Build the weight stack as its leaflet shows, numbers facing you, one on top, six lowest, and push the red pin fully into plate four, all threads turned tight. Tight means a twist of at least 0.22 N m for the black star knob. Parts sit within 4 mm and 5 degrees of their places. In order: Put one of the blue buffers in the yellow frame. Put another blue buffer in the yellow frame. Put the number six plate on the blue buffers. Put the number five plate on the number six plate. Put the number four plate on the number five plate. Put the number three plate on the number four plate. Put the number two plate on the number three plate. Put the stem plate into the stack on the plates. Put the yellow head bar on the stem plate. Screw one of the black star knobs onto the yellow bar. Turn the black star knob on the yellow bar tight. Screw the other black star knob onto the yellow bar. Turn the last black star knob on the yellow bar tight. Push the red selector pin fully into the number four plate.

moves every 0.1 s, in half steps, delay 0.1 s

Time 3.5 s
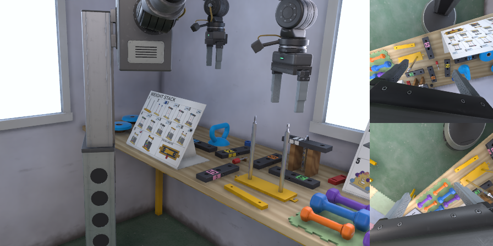C514 R564538456500600500480500598110e512451429 L529526577500600500480500598110e521415626

hold
hold
hold
hold
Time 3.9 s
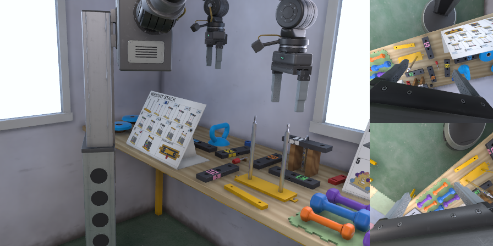C514 R564538456500600500480500598110e513451429 L529526577500600500480500598110e521415626

hold
hold
hold
R500508500e500508500 L500508500e500508500
R500520500e500520500 L500520500e500522500
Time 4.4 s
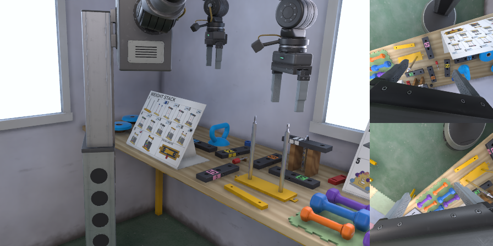C514 R564538456500600500480500598110e513451429 L529526577500600500480500598110e521415626

R500534500e500536500 L500534500e500536500
R500546500e500544500 L500546500e501544498
R500556500e503550499 L500556500e505550496
R500554500e503550499 L499554502e506550497
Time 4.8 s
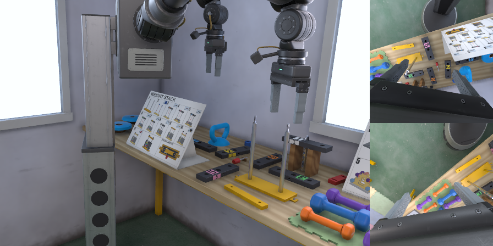C514 R564546456500600500480500598110e513458429 L529534577500600500480500598110e521421626

R500542500e500542500 L500542500e502542501
R499538502e500540500 L500538500e499540502
R499538502e500540500 L499540502e497540501
R499540502e500542500 L499540502e499542502
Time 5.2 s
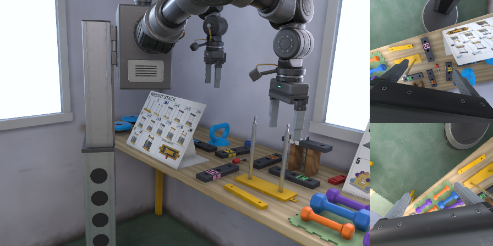C514 R564556456500600500480500598110e513467429 L529544577500600500480500598110e522431626

R500544500e500544500 L500542500e500544500
R500542500e500544500 L500542500e500542500
R500542500e500542500 L500542500e500542500
R500540500e500540500 L500540500e500542500
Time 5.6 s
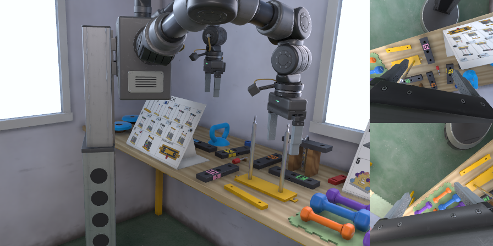C514 R564565456500600500480500598110e513477429 L529553577500600500480500598110e522440626

R500540500e500540500 L500540500e500540500
R499534502e497538501 L499536502e497536501
R499524502e497532501 L499524502e493530505
L500510500e493516505
